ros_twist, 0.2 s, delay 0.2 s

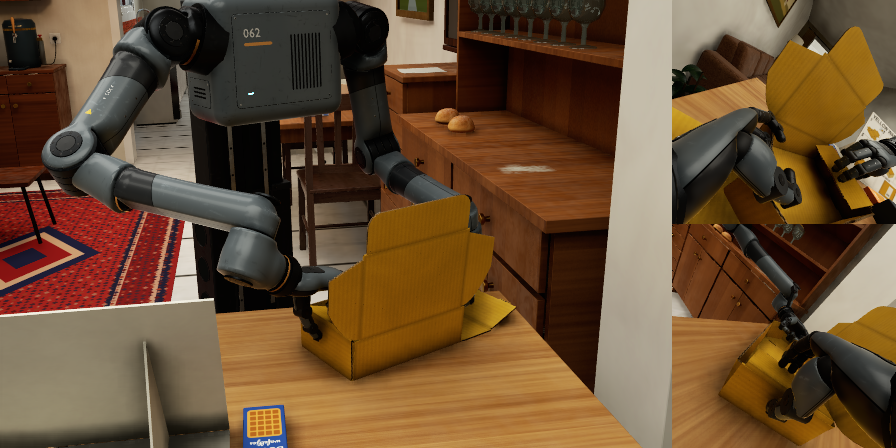R 464 -121 66, -1 31 -95, -2 95 31, 51, tips 17 13 123, 26 79 125, 6 81 124, -13 41 66. L 474 68 63, 0 -97 -23, -100 -2 7, 25, tips 19 -17 107, 27 -75 109, 6 -44 73, -13 -41 66. Base. Camera 1414 -720 589, -80 52 -30, 55 84 -3

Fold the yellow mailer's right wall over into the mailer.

right_twist: {linear: {x: 0.001, y: -0.021, z: -0.022}, angular: {x: -0.42, y: -0.03, z: 0.00}}
right_gripper: {position: 0.029}
right_thumb: {thumb_x: 0.001, thumb_y: 0.006, thumb_z: 0.001}
right_index: {index_x: -0.002, index_y: -0.008, index_z: 0.000}
right_middle: {middle_x: 0.000, middle_y: -0.005, middle_z: 0.000}
right_ring: {ring_x: 0.000, ring_y: 0.000, ring_z: 0.000}
left_twist: {linear: {x: 0.000, y: 0.000, z: 0.000}, angular: {x: 0.00, y: 0.00, z: 0.00}}
left_gripper: {position: 0.025}
left_thumb: {thumb_x: 0.000, thumb_y: 0.000, thumb_z: 0.000}
left_index: {index_x: 0.000, index_y: 0.000, index_z: 0.000}
left_middle: {middle_x: 0.000, middle_y: 0.000, middle_z: 0.000}
left_ring: {ring_x: 0.000, ring_y: 0.000, ring_z: 0.000}
cmd_vel: {linear: {x: 0.000, y: 0.000}, angular: {z: 0.00}}
